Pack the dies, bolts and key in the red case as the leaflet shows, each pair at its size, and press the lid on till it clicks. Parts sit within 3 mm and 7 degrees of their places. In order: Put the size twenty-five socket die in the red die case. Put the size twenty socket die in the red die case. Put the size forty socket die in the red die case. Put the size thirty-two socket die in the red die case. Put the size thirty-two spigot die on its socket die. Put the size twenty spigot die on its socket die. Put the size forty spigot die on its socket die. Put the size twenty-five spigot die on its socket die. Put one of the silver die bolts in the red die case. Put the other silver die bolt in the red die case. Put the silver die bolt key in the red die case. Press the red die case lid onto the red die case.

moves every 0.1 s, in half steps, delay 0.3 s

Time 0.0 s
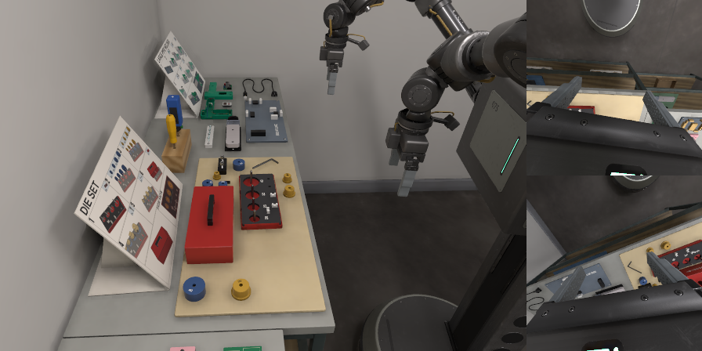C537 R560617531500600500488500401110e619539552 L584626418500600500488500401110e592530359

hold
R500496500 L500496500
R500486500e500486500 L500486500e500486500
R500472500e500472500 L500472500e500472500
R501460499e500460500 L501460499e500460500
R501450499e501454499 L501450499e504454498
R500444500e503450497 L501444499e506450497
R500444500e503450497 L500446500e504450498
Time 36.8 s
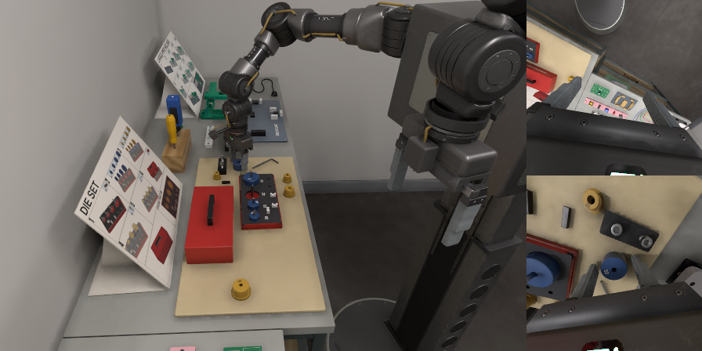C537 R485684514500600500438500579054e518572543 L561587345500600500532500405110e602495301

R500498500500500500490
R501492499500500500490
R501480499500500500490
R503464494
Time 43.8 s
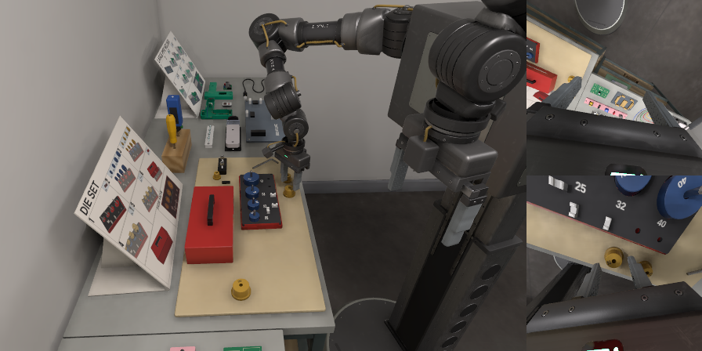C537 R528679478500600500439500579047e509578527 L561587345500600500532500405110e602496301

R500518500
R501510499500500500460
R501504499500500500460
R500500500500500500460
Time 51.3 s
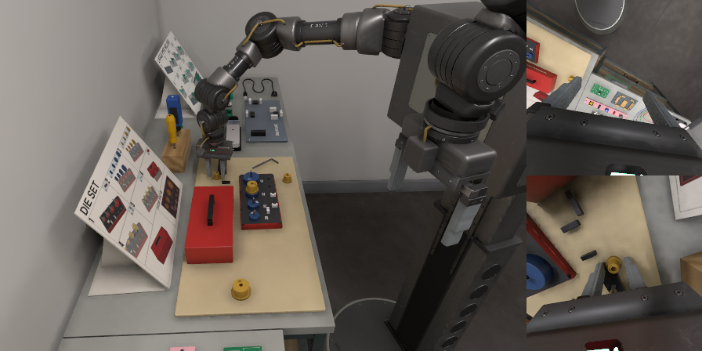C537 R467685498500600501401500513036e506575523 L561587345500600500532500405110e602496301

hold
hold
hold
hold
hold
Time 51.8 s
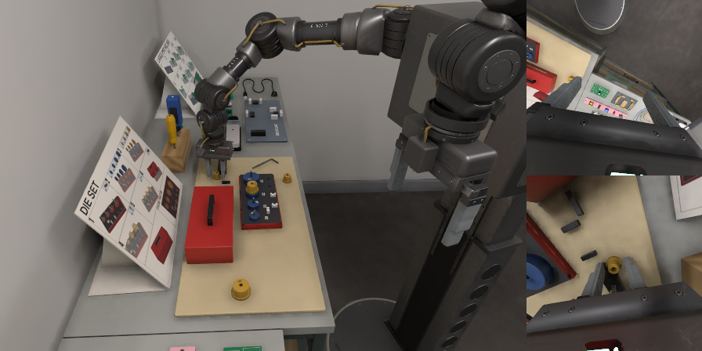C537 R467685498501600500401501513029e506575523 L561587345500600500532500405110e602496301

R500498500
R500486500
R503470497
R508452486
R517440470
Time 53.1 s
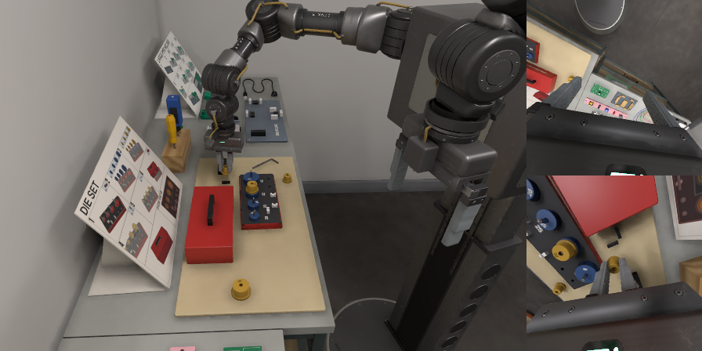C537 R480666477500600500401500513018e504563520 L561587345500600500532500405110e603496301

R560502400
R556504407
R547514426
R535524445
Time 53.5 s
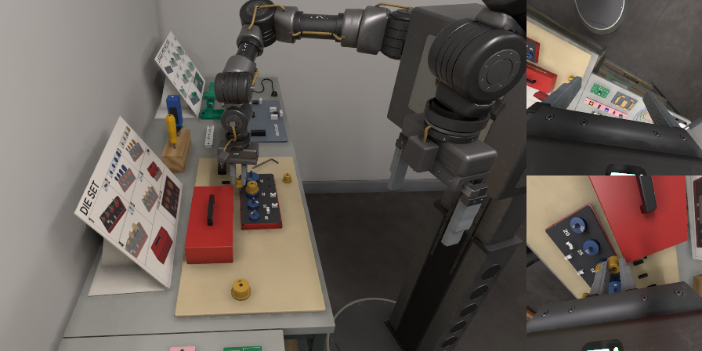C537 R491665458500600500401500513018e500565507 L561587345500600500532500405110e603496301

R519526468
R508522486
R503512497
hold
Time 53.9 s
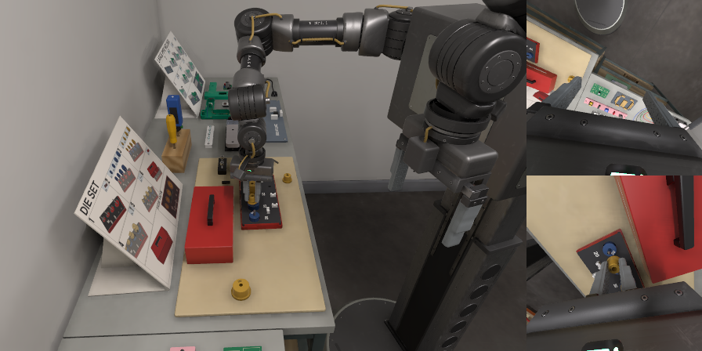C537 R500668444501600500401500513018e498569496 L561587344500600500532500405110e603496301

hold
R501500499
hold
R500500500
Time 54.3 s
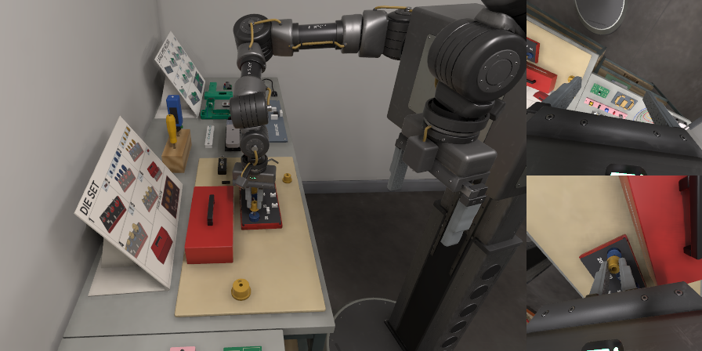C537 R500670443501600500401501513018e498570495 L561587345500600500532500405110e603496301

hold
hold
R500502500
R500506497499500501500
R500512497
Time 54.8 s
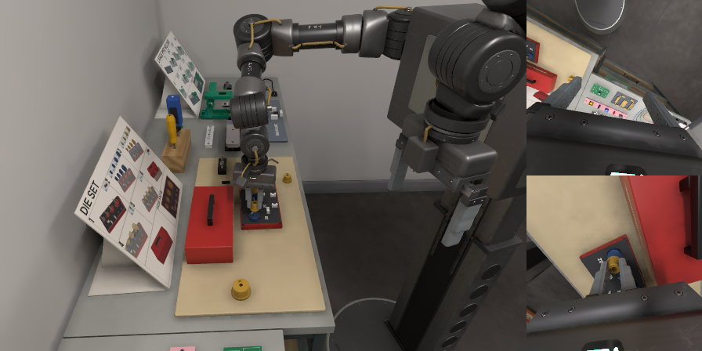C537 R500671443501600500401501513018e498570495 L561587345500600500532500405110e603496301

R500516500
R500522500
R500524500
R500520500
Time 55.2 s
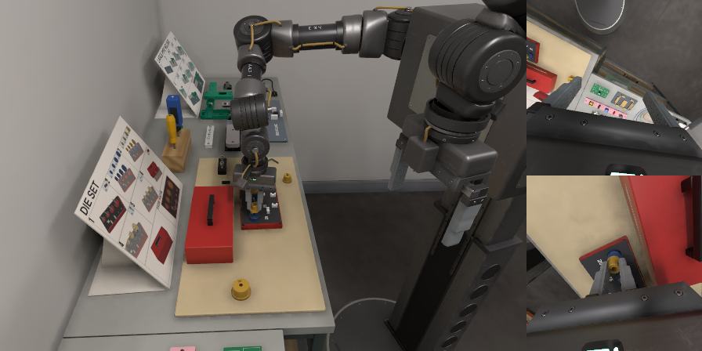C537 R500673443500600499401500513018e499572495 L561587345500600500532500405110e603496301

R500514500
hold
hold
hold
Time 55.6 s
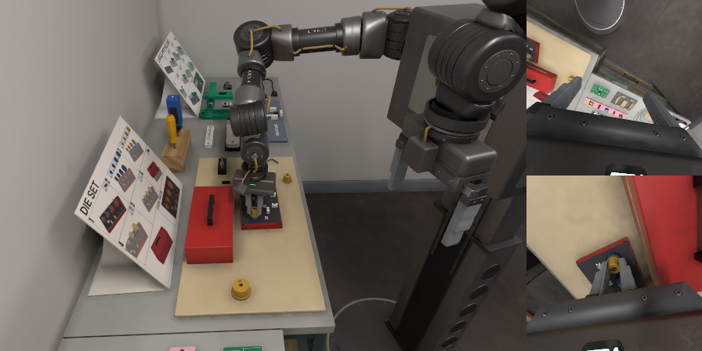C537 R500677443500600499401500513018e499575495 L561587345500600500532500405110e603496301

hold
R500502500500500500510
hold
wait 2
R500492500
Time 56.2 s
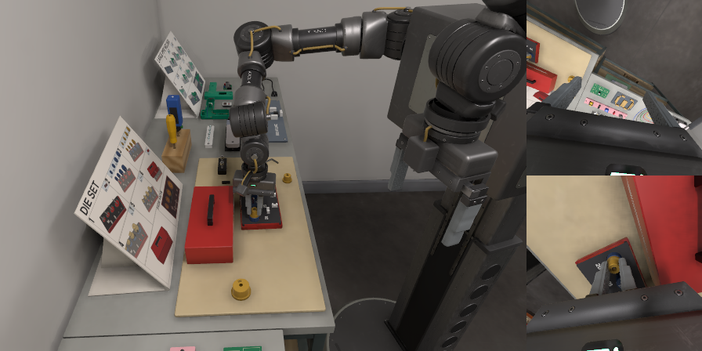C537 R500677443500600499401500513019e499575495 L561587345500600500532500405110e603496301

R500476500
R499462486500502500500
R497454462497506500500
R493460431494508500500
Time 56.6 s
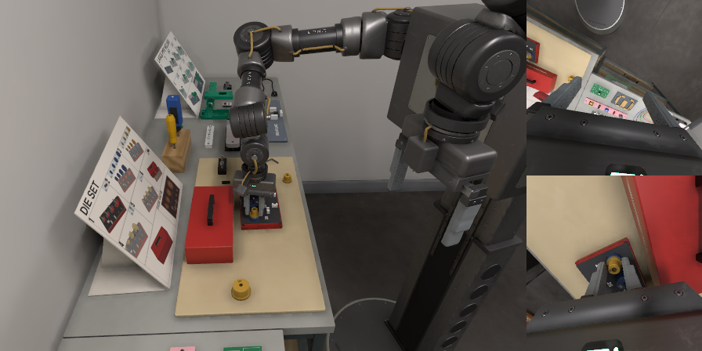C537 R500676443500600499401500513028e499574495 L561587345500600500532500405110e603496301

R489470403492512500500
R488484383490514502500
R488492375490514502500
R487498373492514503528
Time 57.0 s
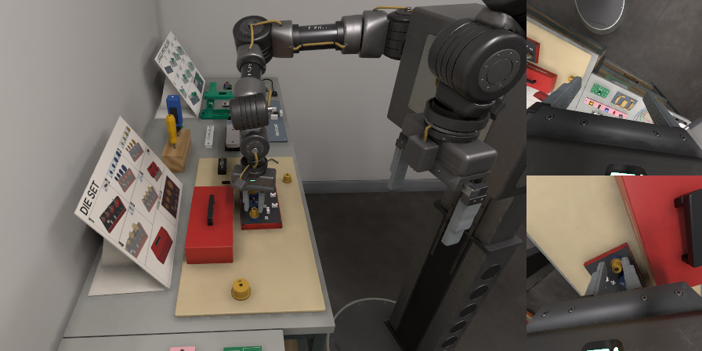C537 R499668434500600497401500517028e498570487 L561587345500600500532500405110e603496301

R487502376492514503500
R487508379490514505500
R487516384490514505500
R489526400492512503500
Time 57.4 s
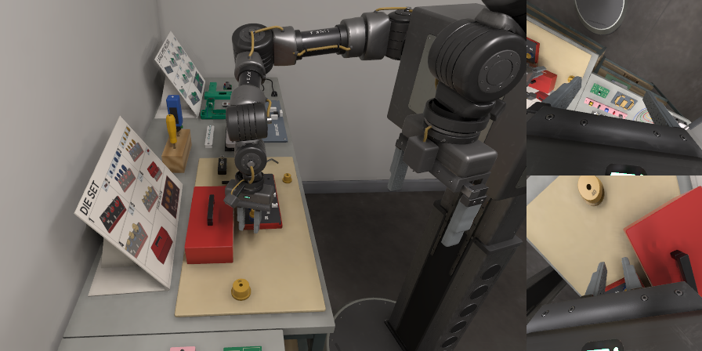C537 R497667410498600491403500526028e499573468 L561587345500600500532500405110e603496301

R490530420492510503500
R492530447494508503500
R495528473497506503500
R498520490
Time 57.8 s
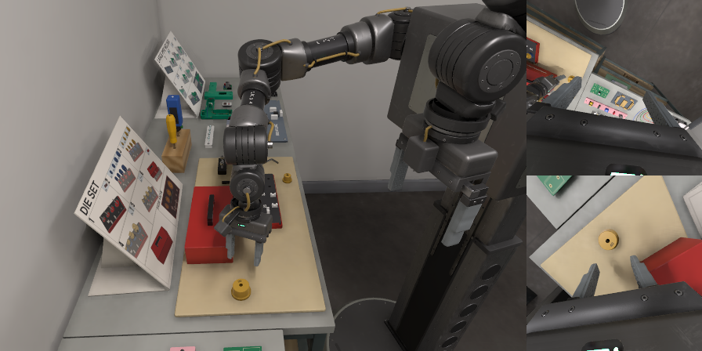C537 R495670388496599486406501534056e505578452 L561587345500600500532500405110e603496301

hold
R499502501499500501500
hold
R500500500
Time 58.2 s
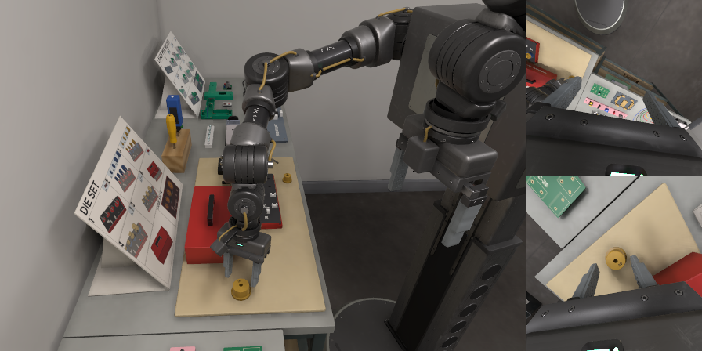C537 R494675383494599485407500538056e507581448 L561587345500600500532500405110e603496301

hold
hold
hold
R500508500
R497520500
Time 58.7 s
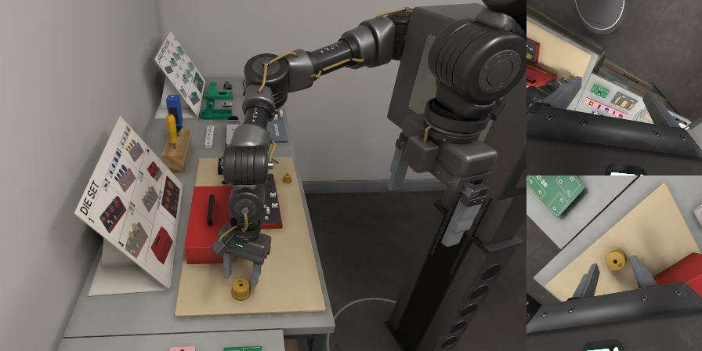C537 R494675383493599484407500538056e507581448 L561587345500600500532500405110e603496301

R500532500
R500536500
R500534500
R499526501
R500518500
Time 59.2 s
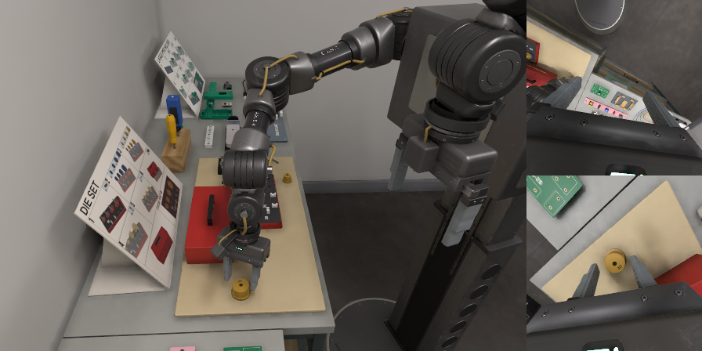C537 R494679383494599484407500538056e508584447 L561587345500600500532500405110e603496301

R500510500
R500504500
hold
R500500500500500500460
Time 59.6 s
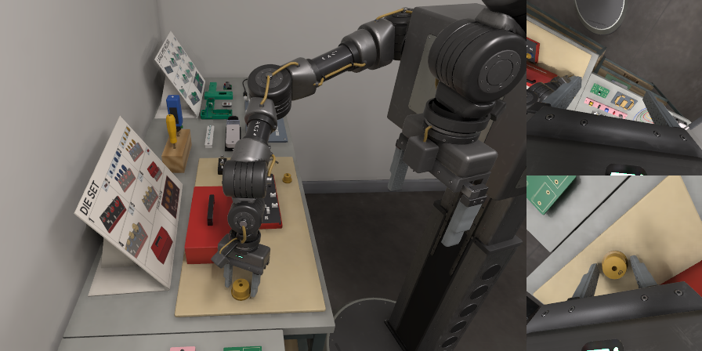C537 R493684383493599484407500538056e509587446 L561587345500600500532500405110e603496301

R500498500500500500460
R500498500500500500460
R500500500500500500461
R500496500
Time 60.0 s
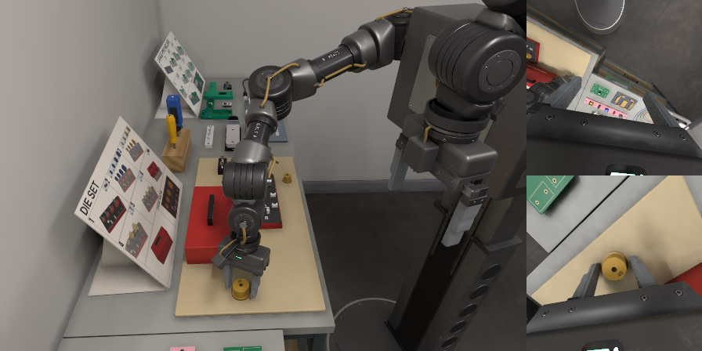C537 R493685383493599484407500538044e509587446 L561587345500600500532500405110e603496301

R501484501
R500468506
R499448518e478456529
R501436537
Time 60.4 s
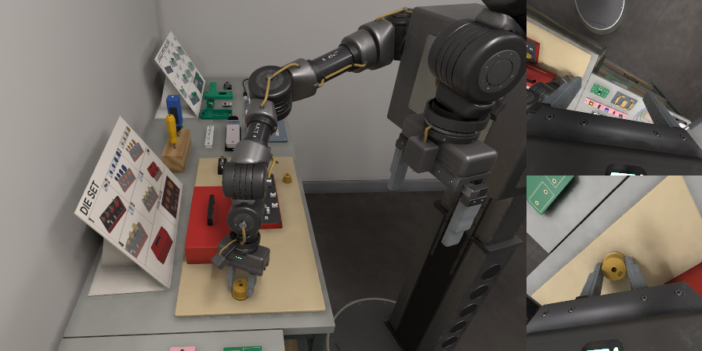C537 R493684383493599484407500538038e509587447 L561587345500600500532500405110e603496301

R503432565
R503436590
R503448609
R503460617
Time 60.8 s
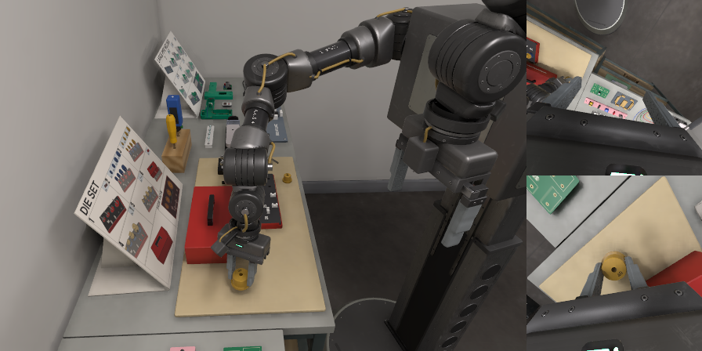C537 R493674387493598484407499538038e504578455 L561587344500600500532500405110e603496301

R505474622
R505484622
R505494622
R505498624
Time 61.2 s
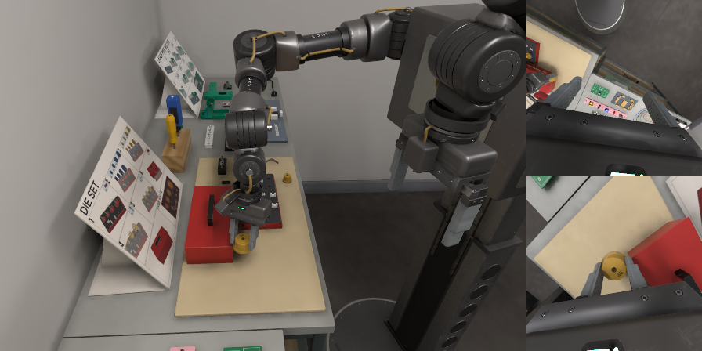C537 R494665408493598484407499538038e498572478 L561587345500600500532500405110e603496301

R505500624
R503500626e523488619
R505500624
R505500622
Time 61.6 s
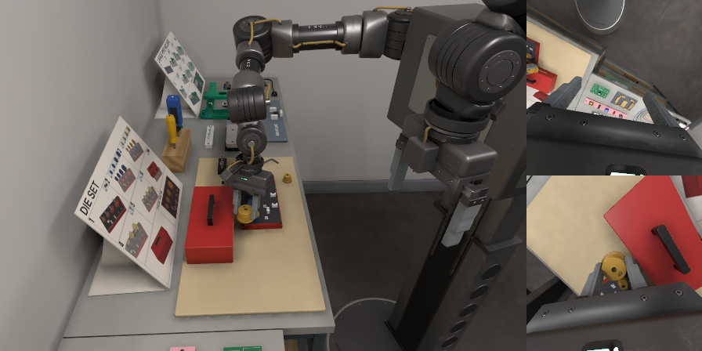C537 R495663432493598484407500538038e499570502 L561587345500600500532500405110e603496301

R505500622
R505500619
R505500619
R504500610
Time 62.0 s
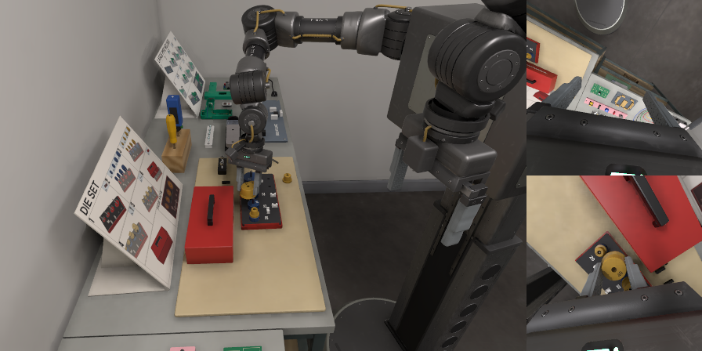C537 R495663456493598484407500538038e507569525 L561587345500600500532500405110e603496301

R504506596
R504514572e540498551
R500518544e522500526
R499516521
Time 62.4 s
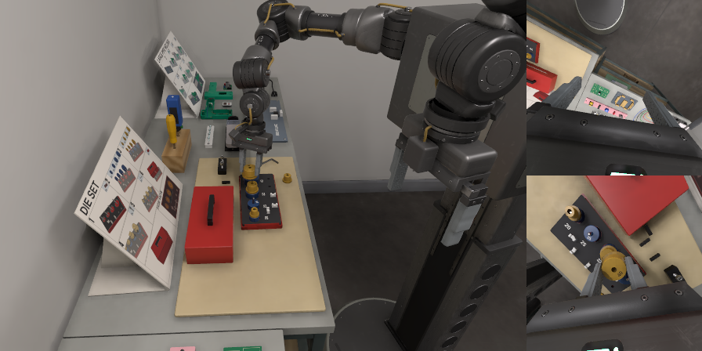C537 R496663479493598484407500538038e518568544 L561587345500600500532500405110e603496301

R499510507
hold
hold
hold
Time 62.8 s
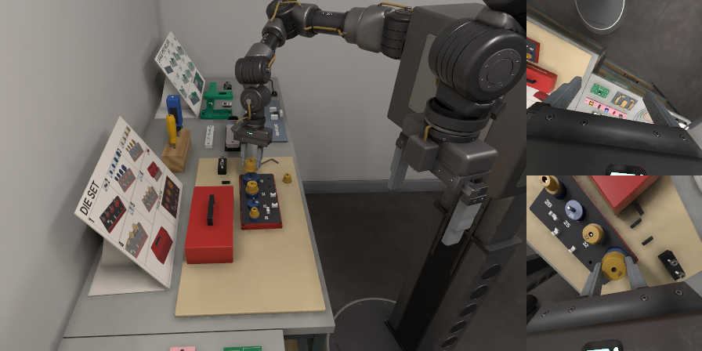C537 R496667487494599484407500538038e521569547 L561587345500600500532500405110e603496301

hold
hold
hold
R501502499
R503506500
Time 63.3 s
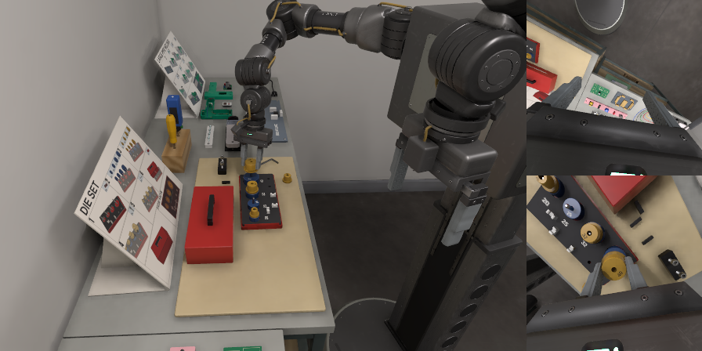C537 R496667487493599484407500538038e521569547 L561587345500600500532500405110e603496301

R503512500
R501518501
R500526500
R500532500
R500528500
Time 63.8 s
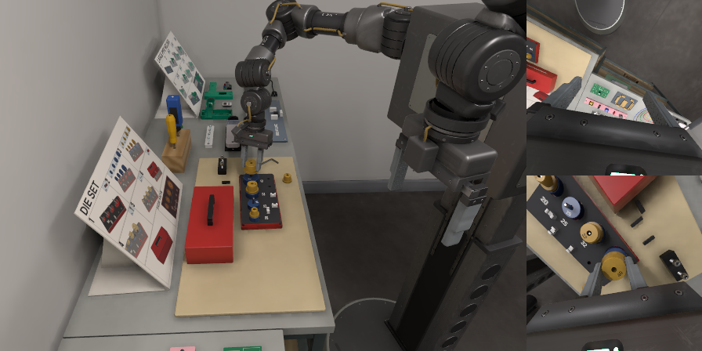C537 R497669487493599484407500538038e521570547 L561587345500600500532500405110e603496301

R500518500
hold
hold
hold
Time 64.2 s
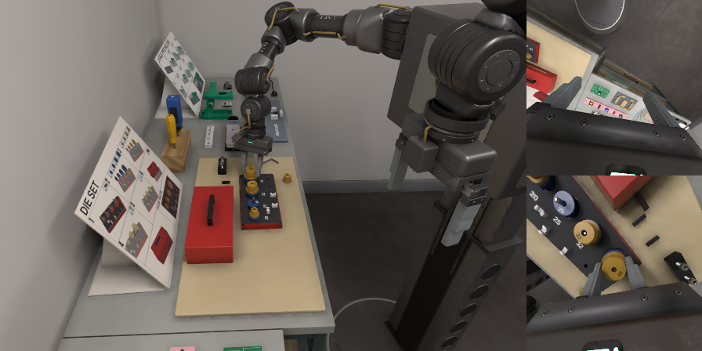C537 R496675487494599484407500538038e520573546 L561587345500600500532500405110e603496301

hold
R501502499500500500510
R501502499500500500509
hold
R500502500
hold
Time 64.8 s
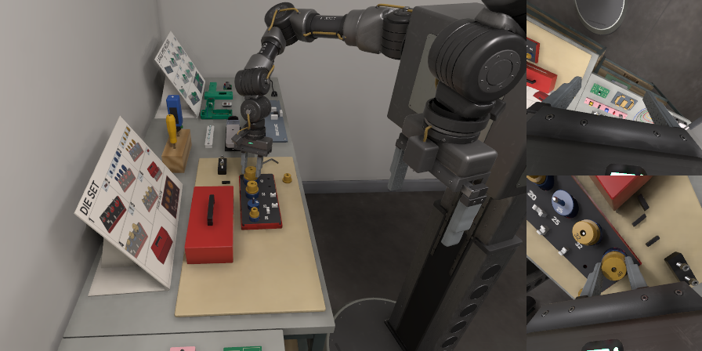C537 R496675487493599484407500538038e520573546 L561587345500600500532500405110e603496301

hold
R500490500
R500478500
R509464502501502499500
R526456507504508498500
